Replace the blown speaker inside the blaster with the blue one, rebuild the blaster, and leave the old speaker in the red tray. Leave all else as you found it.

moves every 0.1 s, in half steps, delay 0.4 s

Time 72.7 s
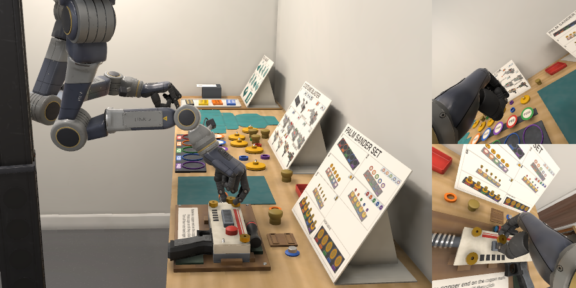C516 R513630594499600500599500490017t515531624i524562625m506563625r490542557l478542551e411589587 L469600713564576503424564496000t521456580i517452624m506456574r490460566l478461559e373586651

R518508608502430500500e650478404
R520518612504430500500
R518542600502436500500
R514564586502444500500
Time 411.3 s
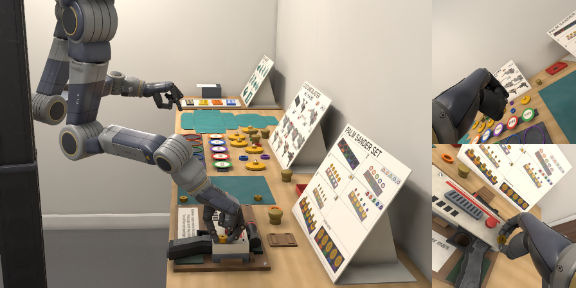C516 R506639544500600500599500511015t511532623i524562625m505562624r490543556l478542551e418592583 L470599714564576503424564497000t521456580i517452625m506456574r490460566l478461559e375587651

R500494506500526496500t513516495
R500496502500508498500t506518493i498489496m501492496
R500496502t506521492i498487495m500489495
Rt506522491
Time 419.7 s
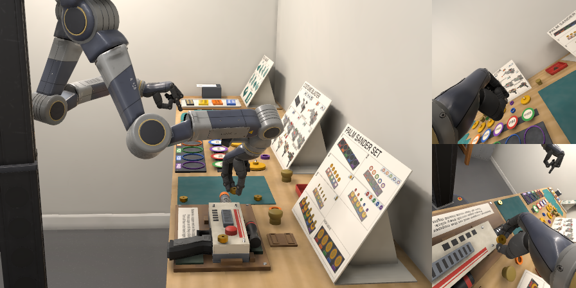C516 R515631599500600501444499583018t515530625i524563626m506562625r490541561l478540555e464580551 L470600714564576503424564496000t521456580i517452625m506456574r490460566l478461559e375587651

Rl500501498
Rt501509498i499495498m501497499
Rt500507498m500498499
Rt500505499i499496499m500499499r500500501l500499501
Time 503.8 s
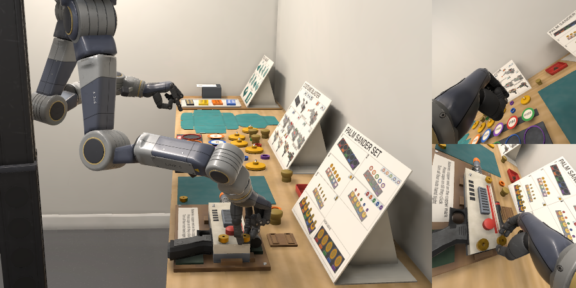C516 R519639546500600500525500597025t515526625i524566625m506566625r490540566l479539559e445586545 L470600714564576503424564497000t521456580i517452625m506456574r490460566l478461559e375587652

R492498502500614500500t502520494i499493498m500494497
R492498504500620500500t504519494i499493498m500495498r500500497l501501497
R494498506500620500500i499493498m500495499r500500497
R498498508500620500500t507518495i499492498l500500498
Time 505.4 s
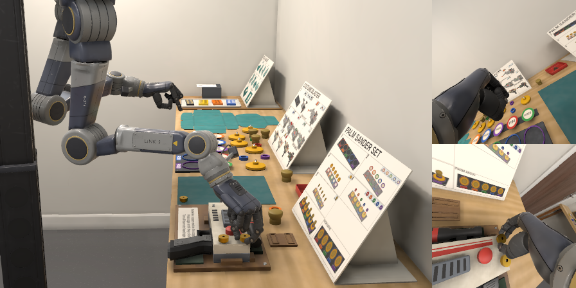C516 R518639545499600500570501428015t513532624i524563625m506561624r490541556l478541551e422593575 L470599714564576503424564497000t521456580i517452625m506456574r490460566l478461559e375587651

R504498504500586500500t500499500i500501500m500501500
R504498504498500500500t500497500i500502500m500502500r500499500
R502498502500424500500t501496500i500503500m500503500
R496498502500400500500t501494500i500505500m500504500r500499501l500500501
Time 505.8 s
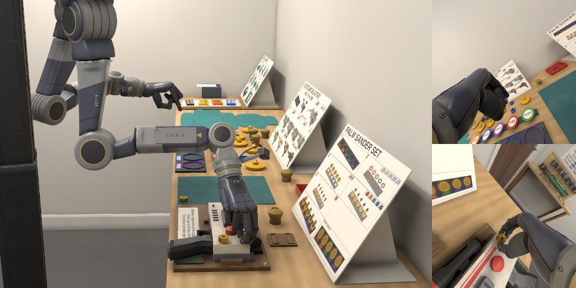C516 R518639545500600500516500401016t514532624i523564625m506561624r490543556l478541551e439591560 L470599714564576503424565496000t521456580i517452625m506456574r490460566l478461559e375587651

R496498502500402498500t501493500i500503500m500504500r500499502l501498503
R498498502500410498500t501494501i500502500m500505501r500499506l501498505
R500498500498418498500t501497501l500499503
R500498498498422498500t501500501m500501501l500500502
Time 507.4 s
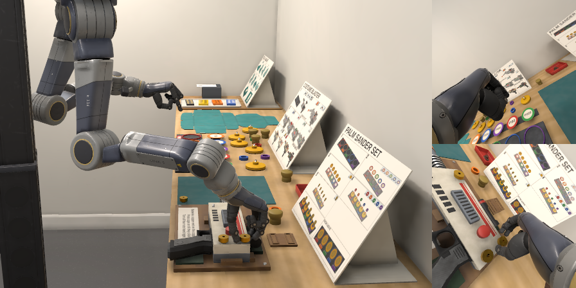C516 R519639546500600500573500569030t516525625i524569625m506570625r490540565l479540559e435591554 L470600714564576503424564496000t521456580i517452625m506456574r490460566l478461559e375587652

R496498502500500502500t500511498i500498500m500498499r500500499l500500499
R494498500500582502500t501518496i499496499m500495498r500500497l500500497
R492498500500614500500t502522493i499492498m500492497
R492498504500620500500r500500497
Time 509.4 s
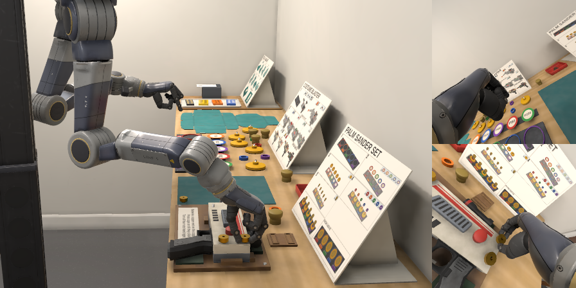C516 R519639544500600500599500511015t512532624i523563625m506561624r490542556l478542551e425593574 L470600714564576503424564497000t521456580i517452625m506456574r490460566l478461559e375587651

R498496510500558498500
R500496510500526498500t506511497
hold
hold
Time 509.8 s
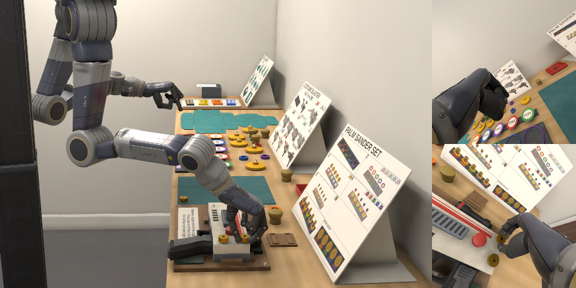C516 R519639544499600500599501485015t513532624i524563625m506561624r490542556l478542551e422593577 L470599713564576503424564497000t521456580i517452625m506456574r490460566l478461559e375587652

hold
hold
R500496510500532500500
R500496510500566500500
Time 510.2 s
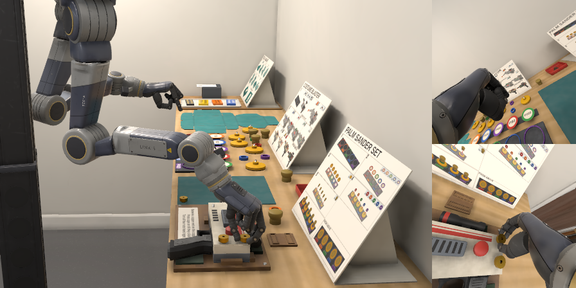C516 R519639545500600500596500473016t513532624i523564625m506561624r490542556l478542551e421593578 L470599714564576503424564497000t521456580i517452625m506456574r490460566l478461559e375587652

R502494510500560498500
R502494508500530496500t507512497i499493498m500496498
Rm500495498
hold
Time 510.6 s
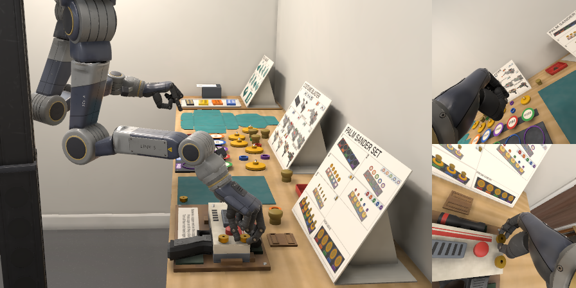C516 R519639545499600500591501458016t513532624i523564625m506561624r490542556l478542551e421593578 L470599713564576503424564497000t521456580i517452625m506456574r490460566l478461559e375587652

hold
R502494508502532500500
R502494508502566500500
R504494508498560498500
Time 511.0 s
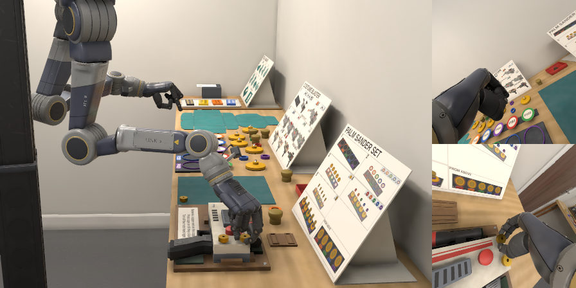C516 R518639545500600500580500440016t512532624i523564625m506561624r490542556l478542551e421593578 L470599714564576503424564497000t521456580i517452625m506456574r490460566l478461559e375587652

R504492506498528498500t507510497m500496498
hold
Rt508509497i499494498
hold
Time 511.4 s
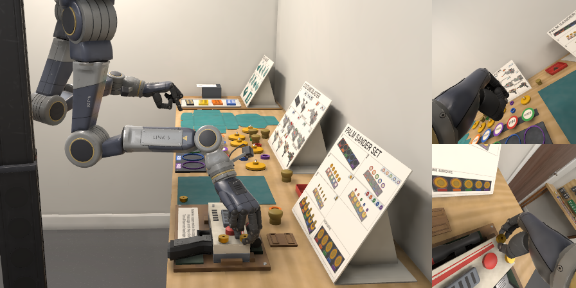C516 R518639545499600500556500417016t512532624i524564625m506561624r490542556l478542551e425593572 L470599714564576503424564497000t521456580i517452625m506456574r490460566l478461559e375587652

Rt508511497i499492498m500495498
Rt508516495i498490497m500493497
R504494506500526498500t508521493i498488496m500491496
R504494506500566498500t508520493
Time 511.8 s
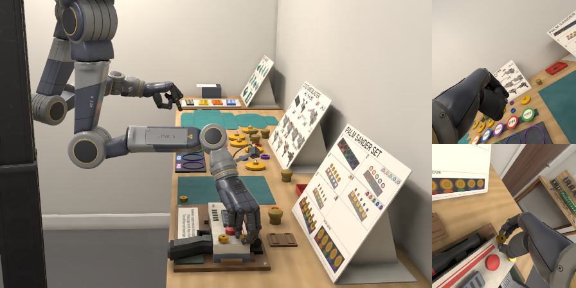C516 R518639545499600500554501416016t512532624i524564625m506561624r490542556l478542551e425593571 L470599714564576503424564497000t521456580i517452625m506456574r490460566l478461559e375587652

R504492506498564498500t508519494
R504490504498532498500t510517495m500492497
Rt511516495i498490497m500493497
Rt511515496i498491498
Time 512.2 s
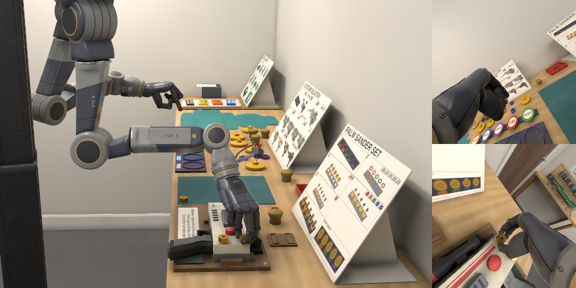C516 R518639545499600500528500404014t511533623i524564625m506561624r490542556l478542551e431593567 L470599714564576503424565496000t521456580i517452625m506456574r490460566l478461559e375587652

Rt511512497i498492498m500495498
Rt510510498i498493498m500496499
R504492504500502498500t508506498i498495498m500498499
R504494504500526498500t507504499i499496499m500498499
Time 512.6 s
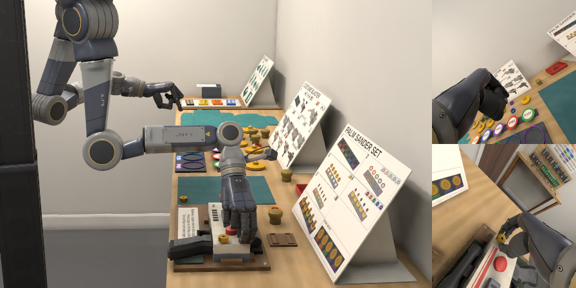C516 R518639545499600500521500402014t511533624i524564625m506561624r490542556l478542551e435593564 L470600714564576503424564497000t521456580i517452625m506456574r490460566l478461559e375587652

R504494502500564498500t506503499i499497499m500499499r500500502l500500501
R502494502500566498500t503505499i499495499m500496499r500499503l500499502
R500494502t501510498i498492498m500492497
R498494502500508500500t502516495i498489497m500488495r500500501
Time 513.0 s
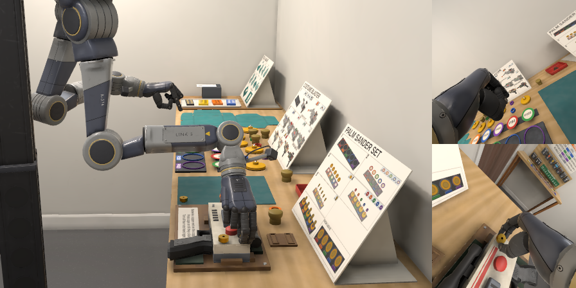C516 R519639546499600500513500401017t514532624i524565625m506563625r490542556l478542551e437592563 L470599714564576503424564496000t521456580i517452625m506456574r490460566l478461559e375587652

Rt503519494i498488496m499486494r500501499l501501499
Rt503516495i498489497m499488495r500501498
R498496502t503513496i499492497m499491496l500501498
Rt503511497i499493498m500492497r500500498
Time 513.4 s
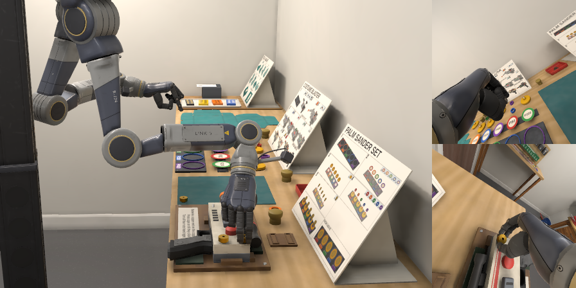C516 R519638546500600500484500401017t514532624i524564626m506564626r490542559l478541553e446590560 L470600714564577503424564497000t521456580i517452625m506456574r490460566l478461559e375587651

Rt501505499i499497499m500496499r500500499
Rt500500499i499500500m500499500r500500501l500500501
Rt500498500i500502500m500501500
Rt500497500i500502500m500502499
Rt500496500i500503500m500503499
Rt500493500i500506500m500506499r500500502l500500501
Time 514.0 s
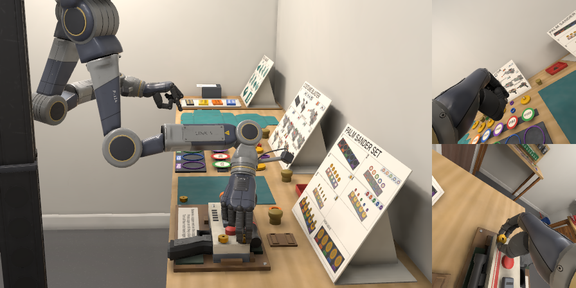C516 R519638546500600500484500401018t514532624i524565626m506565626r490542557l478542551e446590560 L470600714564576503424564496000t521456580i517452625m506456574r490460566l478461559e375587651

Rt501494500r500498503l501497503
Ri500502500m500503500r500499503l501498504
Rt501498500
Rr500500502l500500502
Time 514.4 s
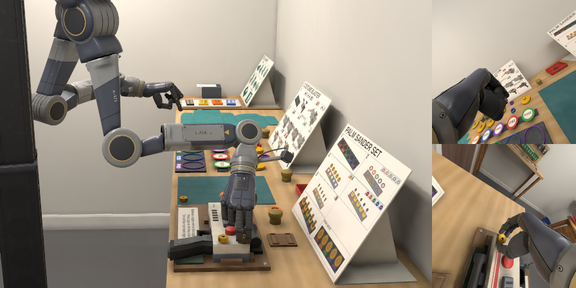C516 R519638546500600500484500401024t514528624i524568626m506567625r490542558l478542552e446590560 L470600714564576503424564496000t521456580i517452625m506456574r490460566l478461559e375587651

R498492500m501499500r500500502l500500502
R498484500
R498478500r500500502l500500502
R496476500500498500500r500500502
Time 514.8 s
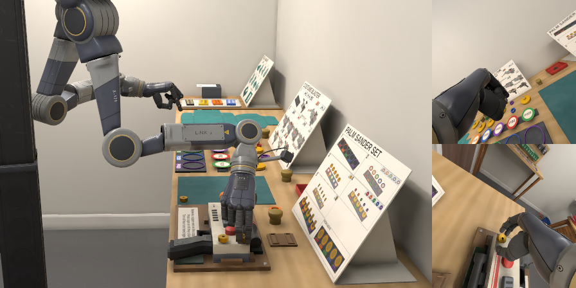C516 R519638546500600500484500401033t515523624i524571626m506571625r490541561l479540556e446590560 L470600714564576503424564496000t521456580i517452625m506456574r490460566l478461559e375587651

R490472516500488500500
R478470542500474500500r500500502l501500501
R466478570500458500500r500499501
R456490594500442500500r500499501
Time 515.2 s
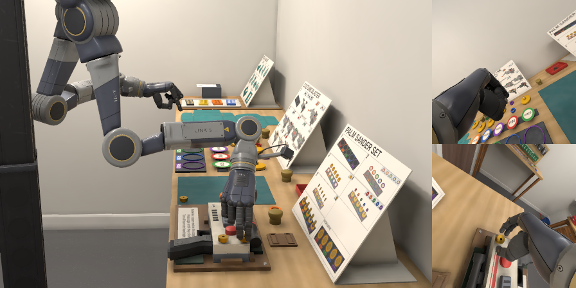C516 R519635546500600500484500401033t515523624i524571626m507571625r490541564l478539558e446590560 L470600714564576503424564496000t521456580i517452625m506456574r490460566l478461559e375587651

R452496604500428500500
R452498606500420500500
R452500602500416498500
R454500596500414498500e382476564
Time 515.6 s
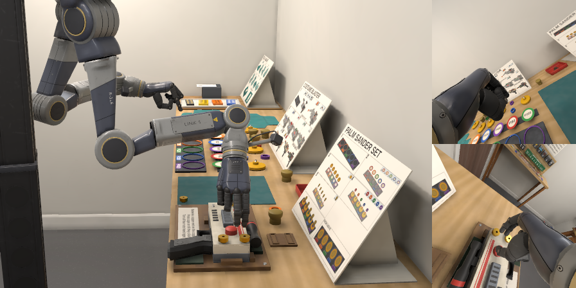C516 R514630557500600500509500400033t515523624i524571626m507571625r490541566l479539559e434593566 L470600714564576503424564496000t521456580i517452625m506456574r490460566l478461559e375587651

R456500592500414500500e396468544
R458500590500416500500
R460500588500414498500
R460500586500414498500
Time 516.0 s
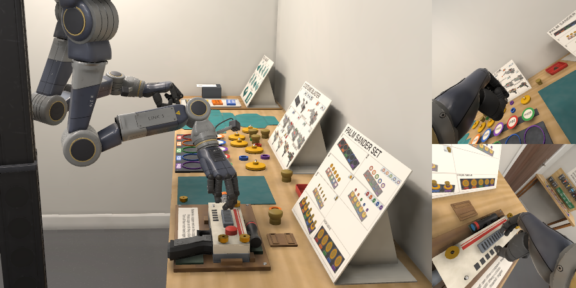C516 R504630580500600500565500424033t515523624i524571626m507571625r490540566l479539560e409591580 L470600714564576503424564496000t521456580i517452625m506456574r490460566l478461559e375587651

R458500588500414500500
R458500592502414500500
R458502594502414500500
R456504598500416500500
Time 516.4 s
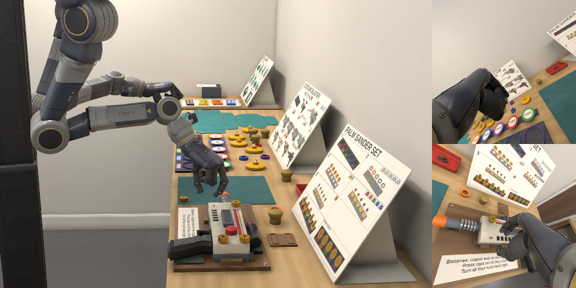C516 R494629603500600499599500487033t515523624i524571626m507571625r490540566l479539560e394585580 L470600714564576503424564496000t521456580i517452625m506456574r490460566l478461559e375587652

R456516600500418502500
R456534596500424502500
R464550576502436500500
R476562550502450500500
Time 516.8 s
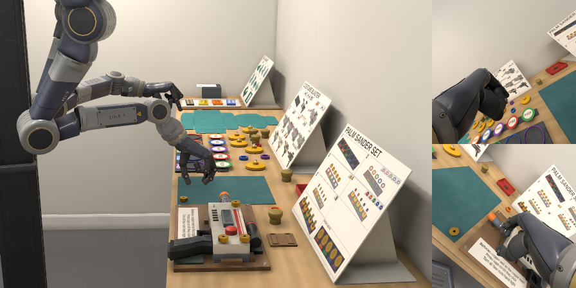C516 R486630621501600500591500542033t515523624i524571626m507571625r490540566l479539560e396586571 L470600714564576503424565496000t521456580i517452625m506456574r490460566l478461559e375587652

R488558526500468502500
R494542510500482502500
R498522500502492500500
hold
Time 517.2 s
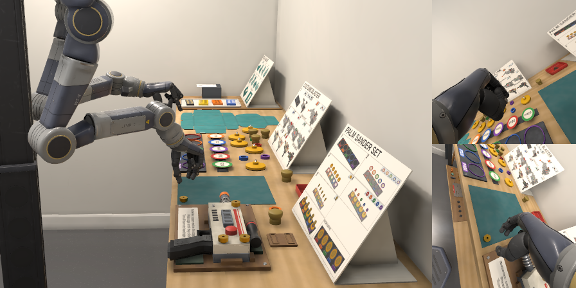C516 R478640640501600500554500584033t515523624i524571626m507571625r490540566l479539560e406590567 L470600714564576503424564496000t521456580i517452625m506456574r490460566l478461559e375587651

R498502498
hold
hold
hold
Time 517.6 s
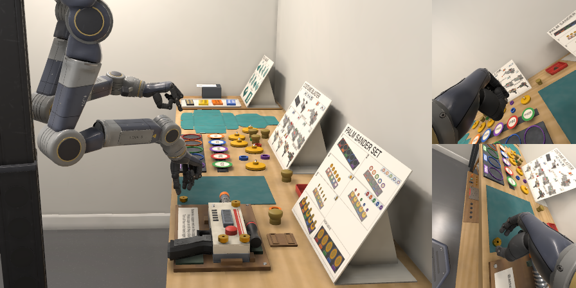C516 R477646642500600500546500589033t515523624i524571626m507571625r490540566l479539560e408590567 L470600714564576503424564496000t521456580i517452625m506456574r490460566l478461559e375587651

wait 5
R498500498500498500500
hold
hold
R500500498
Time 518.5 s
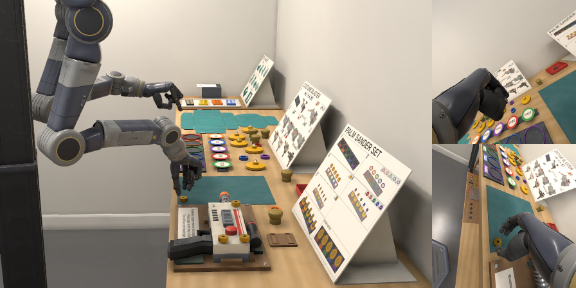C516 R477646642500600500546500589033t515523624i524571626m507571625r490540566l479539560e408590567 L470600714564576503424564496000t521456580i517452625m506456574r490460566l478461559e375587652

R500508498
R502518498
R502522498
R502520498
R500518500
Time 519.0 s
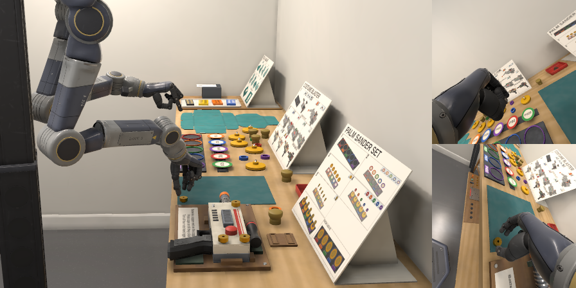C516 R477646641500600500546500589033t515523624i524571626m507571625r490540566l479539560e409591567 L470600714564576503424564496000t521456580i517452625m506456574r490460566l478461559e375587652

R500516500500502500500t500504500i500495500m500496500
R498510500i500494500m500495500
Rt500504500i500494500
Rt500504500i500495500m500495500
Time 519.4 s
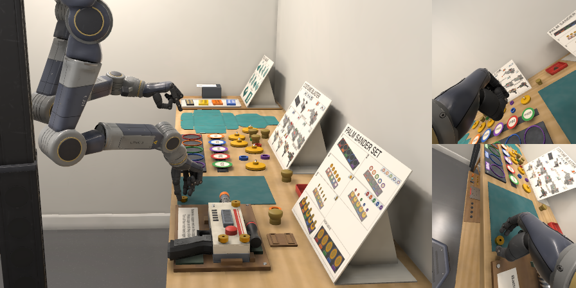C516 R478651641500600500546500589033t515523624i524571626m507571625r490540566l479539560e410591568 L470600714564576503424564496000t521456580i517452625m506456574r490460566l478461559e375587651

Rt500504500
Rt500504500
Rt500502499i500497499
Rt501507498i499495498m499497498r500500498l500500498
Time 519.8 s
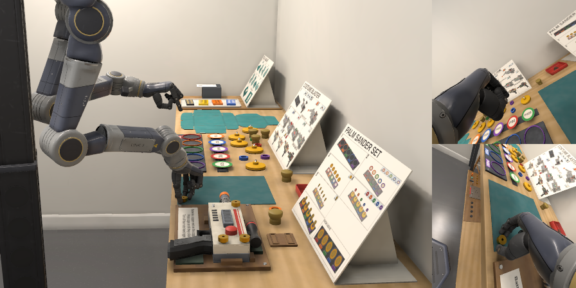C516 R478653642500600500546500589023t515527624i524565626m507565625r490540566l479539560e410591568 L470600714564576503424564496000t521456580i517452625m506456574r490460566l478461559e375587651

Rt501512496i499493497m499494497r500500497
Rt501511497i499495498l500500497
R500496498t501509498i499496499m500496499r500500497
R500486498500496500500t501508498r500500497l501501498
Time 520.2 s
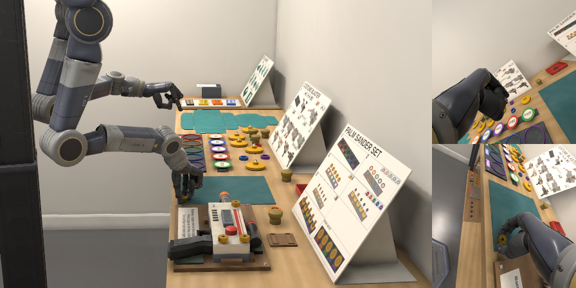C516 R478653642500600500546500589019t515529624i524562625m507563625r490540566l479539559e410591568 L470600714564576503424564496000t521456580i517452625m506456574r490460566l478461559e375587651

R500470496500492500500l501501498
R504444490500482500500t500508498r500500497l501501498
R510422478500468500500
R524418454500452500500t500509498i500495499r500500497l500500498
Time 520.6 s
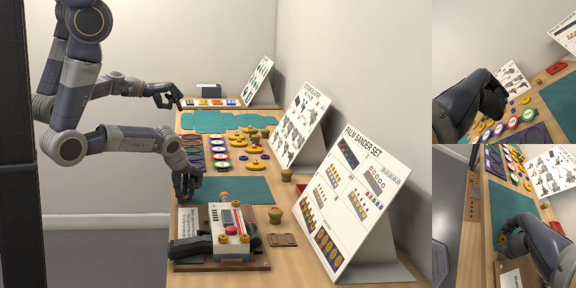C516 R478652641500600500545500589018t515530624i523562625m506563625r490540562l479540556e410591568 L470600714564576503424564496000t521456580i517452625m506456574r490460566l478461559e375587652

R536428428498438500500t501510497m500495498l500500498
R546450410498430502500t501512497i499494498m500494498r499501498
R552472402500428502500i499494498l500501498
R554488396500432502500t501513497i499493498m500493498
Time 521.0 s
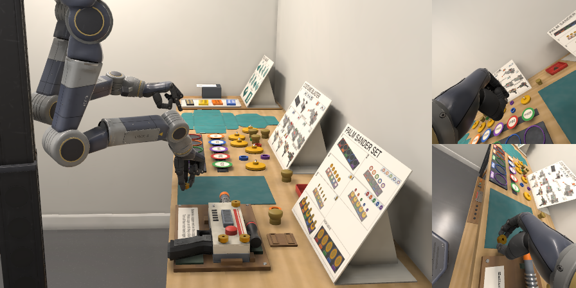C516 R482635634500600500518500598018t515530624i524562625m506563625r491540559l479540553e413592569 L470600714564576503424565496000t521456580i517452625m506456574r490460566l478461559e375587652

R552496396500436502500r500501499l500501499
R546498408500448502500r500501499e584492490
R538500424500462500500
R526504446498476500500
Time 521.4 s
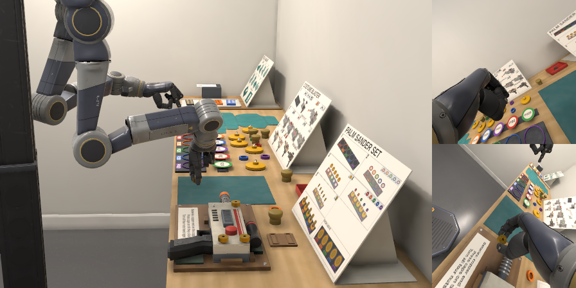C516 R491630616501600500472500596017t515530624i524561625m506563625r490541557l479541552e430593573 L470600714564576503424564496000t521456580i517452625m506456574r490460566l478461559e375587651

R514506470498488500500t501511496i498494498m499494497r500502499
R504504486498494500500t501510497i499495498
Ri499495499
Rt501513497i499494499
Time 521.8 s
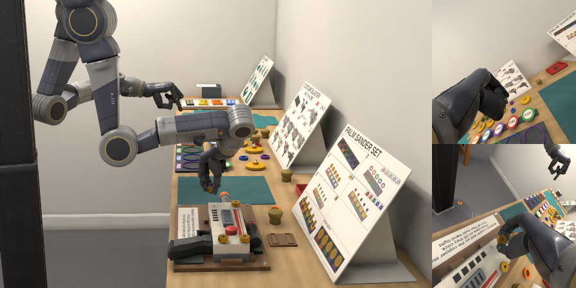C516 R500630599500600501445500584017t515530624i524561625m507563625r490542556l478542551e444592571 L470600714564576503424564496000t521456580i517452625m506456574r490460566l478461559e375587651

Rm500494498
Rt501514496i499494498
hold
Rt501511497m500494498
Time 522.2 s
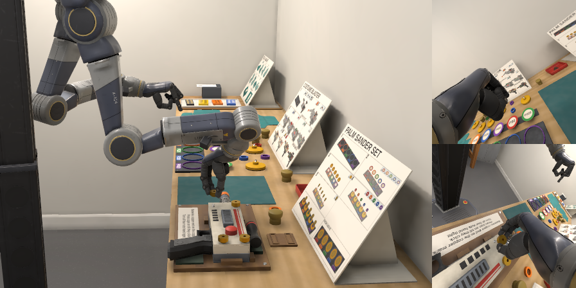C516 R501631598500600500443500582017t515530624i524561626m506562625r490543556l478542551e446591570 L470600714564576503424564496000t521456580i517452625m506456574r490460566l478461559e375587651

Rt501510498i499495499
Rt501509498
Rm500495498
Rt501508498i499496499m500496499
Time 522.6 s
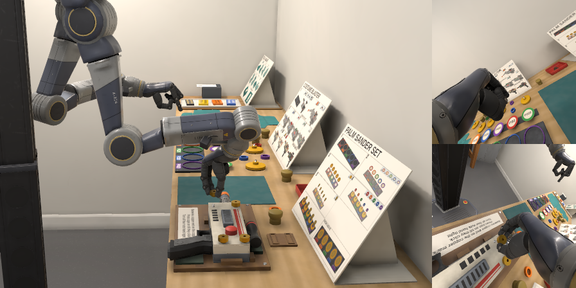C516 R501631598500600500443500582017t515530624i524561626m506563625r490543556l478542551e446591570 L470600714564576503424564496000t521456580i517452625m506456574r490460566l478461559e375587651

Rt501506499i499497499m500497499r500500501
R498500500t501504499i499498499m500498499r500499502l500499501
R496510500t501503499i499499499m500498499r500498503l500499502
R496520500t501502499m500499499r500498504l501499503
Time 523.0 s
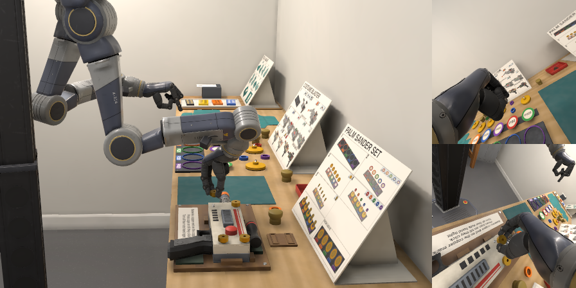C516 R501631598500600500443500582017t515530624i524561626m506563625r490543556l478542551e446591570 L470600714564576503424564496000t521456580i517452625m506456574r490460566l478461559e375587651

R496522500t500504499m500498499l501499503
R496522500t500508498i500497499m500497499
R496516500t501512497i500495498m500495498r500501499l500500499
R498508500t501512497i499494498r500501498
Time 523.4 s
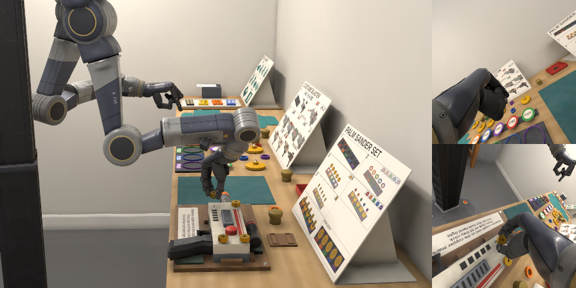C516 R500634598500600500443500582019t515528624i523562626m507563625r490541559l479541554e445591570 L470600714564576503424564496000t521456580i517452625m506456574r490460566l478461559e375587651

R498506500t501512497m499494498r500501497l500501498
R498506500l500501498
Rr499501498
Rr499501498l500501498
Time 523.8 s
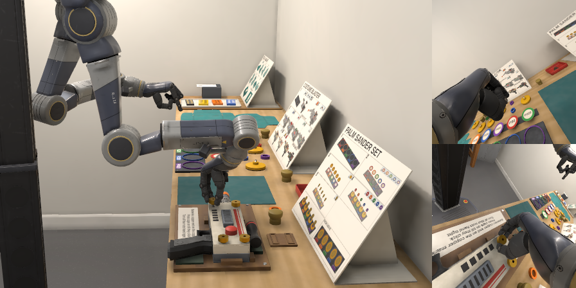C516 R500637598500600500443500582017t515530624i524561625m507563625r490542559l479540553e444592570 L470600714564576503424564496000t521456580i517452625m506456574r490460566l478461559e375587651

Rt501513497i499494499m500494498
hold
hold
hold
R498500502500550500500t500510497i499495498m500495498
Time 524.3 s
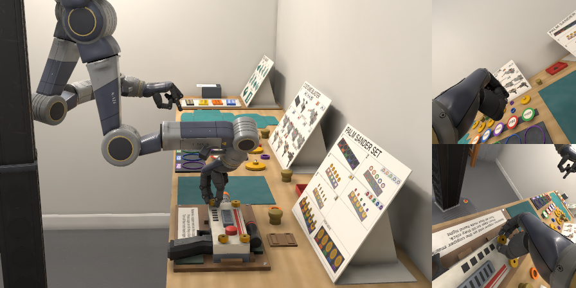C516 R500638598500600500443500582017t515530624i523561626m506562625r490543556l478542551e444592570 L470600714564576503424564496000t521456580i517452625m506456574r490460566l478461559e375587651

R496500502500600500500t500508498i500496499m500496499
R496500502500618500500t500506498i500497499m500497499l500500501
R496500502500620500500i500498499r500500501l501499501
R496500502500622500500t502506499m500497499r500499502l501499502
R498500502500620498500t503508498m500496498
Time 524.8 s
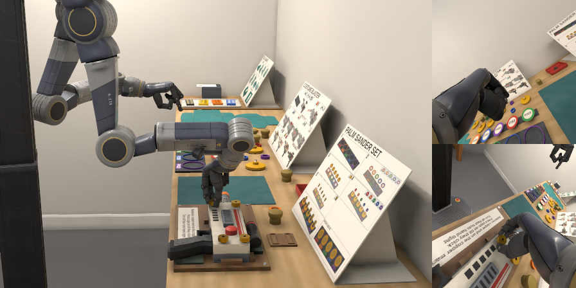C516 R500638598500600500476500597017t514529624i523560625m506562625r490543556l478542551e435593572 L470600714564576503424564496000t521456580i517452625m506456574r490460566l478461559e375587651

R496500502500610498500t503513497i499496499m500494498e402476522
R496500500500600498500t504517495i499494499m500492497r500501499l500500499e422474542
R496500502500596500500t504519494i498492498m499490496e442474554
R498500504500594500500t503517495r500501498l500501499
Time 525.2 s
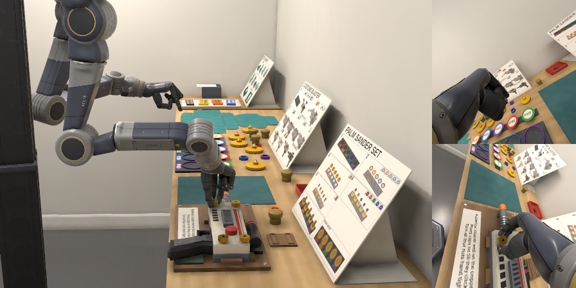C516 R500638598499600499569501573018t513529624i524560625m506563625r490542558l478541553e411591575 L470600714564576503424564496000t521456580i517452625m506456574r490460566l478461559e375587652

R498502504500592498500t503513496i499493498m500492497l500501499e474476560
R498502504500592498500t503512497i499494498m500493497
R498500504500594500500t503511497i499495498
R498502504500600500500t503510498m500494498
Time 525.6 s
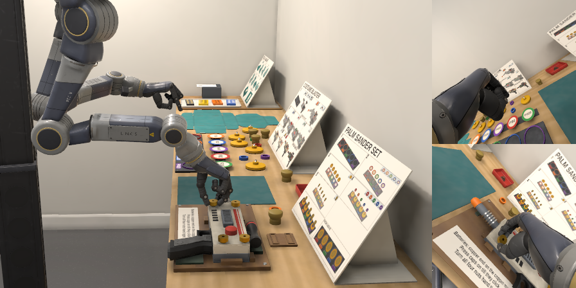C516 R500638598499600500598501518016t514531624i523561626m506563625r490543557l478541552e398586585 L470600714564576503424564496000t521456580i517452625m506456574r490460566l478461559e375587652

R498502504500610500500t503509498m500493498e550478596
R500502504498618500500t502505499i500497500m500496499e574478596
R500502502498620500500t500501500i500499500m500499500
R500500502500574500500t500498500i500501500m500501500
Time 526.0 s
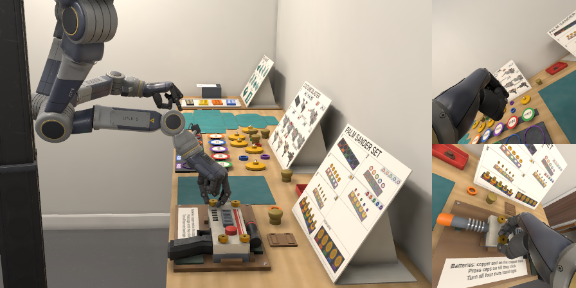C516 R500638598499600501580501440017t514531624i524561625m506564625r490543556l478542551e400582601 L470600714564576503424564496000t521456580i517452625m506456574r490460566l478461559e375587651

R498502500500484500500t500497500i500502500m500502500
R494502498502414500500t500496500i500504500m500503500
R494498496502390500500t500495500i500508500m500504499r500499502l500499501
R496496498500390500500t501496500i499508499r500497503l501498503e438520408
